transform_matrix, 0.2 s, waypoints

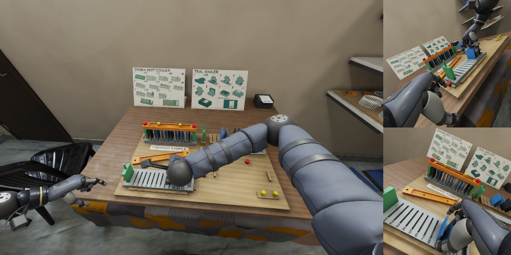R 463 20 900, 7 28 -96, 97 -25 -1, 46, tips 15 4 125, 15 88 126, 7 43 72, -10 41 63, -22 40 56. L 436 315 882, 2 -43 -90, -69 65 -32, 47, tips 15 -4 124, 15 -88 126, 6 -43 74, -10 -40 66, -22 -39 59. Base. Head -10 41. Camera 133 -15 1437, 74 -13 -66, -18 -98 0
right matrix: 0.246 0.967 0.065 0.463 0.926 -0.255 0.278 0.020 0.285 -0.008 -0.958 0.900; gripper: 0.046; thumb: 0.015 0.004 0.125; index: 0.015 0.088 0.126; middle: 0.007 0.043 0.072; ring: -0.010 0.041 0.063; little: -0.022 0.040 0.056
left matrix: -0.726 -0.687 0.021 0.436 -0.628 0.650 -0.428 0.315 0.281 -0.325 -0.903 0.882; gripper: 0.047; thumb: 0.015 -0.004 0.124; index: 0.015 -0.088 0.126; middle: 0.006 -0.043 0.074; ring: -0.010 -0.040 0.066; little: -0.022 -0.039 0.059
base: 0.000 0.000 0.000
head: -0.178 0.721

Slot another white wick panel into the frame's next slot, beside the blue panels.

right matrix: 0.252 0.966 0.066 0.463 0.926 -0.260 0.273 0.020 0.281 -0.008 -0.960 0.917; middle: 0.007 0.044 0.074; ring: -0.010 0.041 0.064; little: -0.022 0.039 0.058
left matrix: -0.723 -0.690 0.020 0.436 -0.630 0.648 -0.429 0.315 0.283 -0.323 -0.903 0.882; index: 0.015 -0.089 0.125; middle: 0.006 -0.044 0.073; little: -0.021 -0.039 0.059
base: 0.001 0.000 0.001
head: -0.170 0.721
